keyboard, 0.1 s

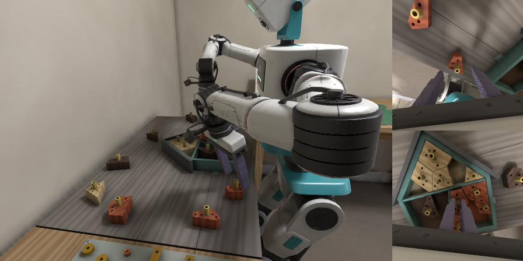R 35 355 871, 0 100 0, 57 0 82, 13. L 102 379 549, 27 95 15, -47 0 88, 72. Base. Camera 452, -2 38 92, 100 4 0

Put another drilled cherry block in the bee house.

R> f5 x12 L> f5 x40
